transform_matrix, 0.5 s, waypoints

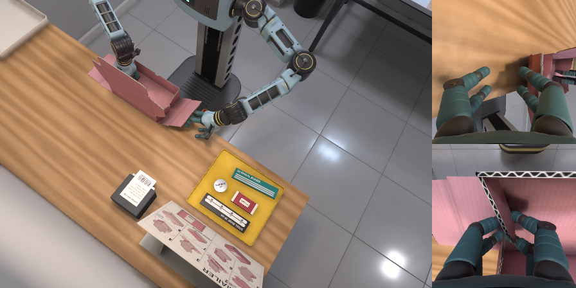R 477 -102 19, 4 -7 -100, -3 100 -7, 0, tips 17 4 127, 19 17 130, -19 7 127, -19 -7 128. L 500 276 54, 32 -57 -76, 1 -80 60, 45, tips 19 31 131, 19 -30 131, -19 -30 131, -19 31 131. Base. Camera 972 566 1215, -37 -14 -92, -57 82 10
right matrix: -0.999 -0.031 0.036 0.477 -0.034 0.997 -0.070 -0.102 -0.033 -0.071 -0.997 0.019; gripper: 0.000; thumb: 0.017 0.004 0.127; index: 0.019 0.017 0.130; middle: -0.019 0.007 0.127; ring: -0.019 -0.007 0.128
left matrix: 0.949 0.009 0.316 0.500 0.198 -0.797 -0.571 0.276 0.247 0.604 -0.758 0.054; gripper: 0.045; thumb: 0.019 0.031 0.131; index: 0.019 -0.030 0.131; middle: -0.019 -0.030 0.131; ring: -0.019 0.031 0.131
base: 0.000 0.000 0.000

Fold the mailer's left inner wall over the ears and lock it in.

right matrix: -0.998 -0.023 0.051 0.478 -0.028 0.996 -0.087 -0.101 -0.049 -0.089 -0.995 0.006; thumb: 0.018 0.023 0.112; index: 0.019 0.010 0.131; middle: -0.019 -0.005 0.121; ring: -0.019 0.006 0.121
left matrix: 0.947 0.005 0.321 0.505 0.275 -0.524 -0.806 0.182 0.164 0.852 -0.498 0.100; thumb: 0.019 0.031 0.132; middle: -0.019 -0.031 0.131; ring: -0.019 0.030 0.132
